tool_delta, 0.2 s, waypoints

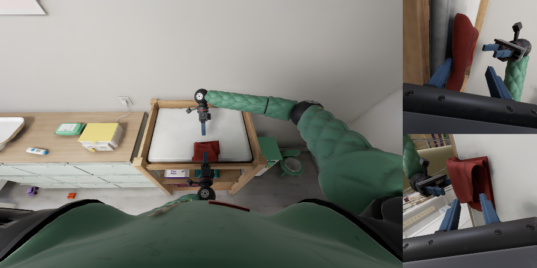R 13 664 452, 4 71 -71, -4 71 70, 37. L 21 713 311, -1 14 99, 0 -99 14, 62. Base. Head 0 56. Camera 1658, 0 83 55, 100 0 0

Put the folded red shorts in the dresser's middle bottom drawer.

R500500500500500500500 L500499500500500500497 B500500500
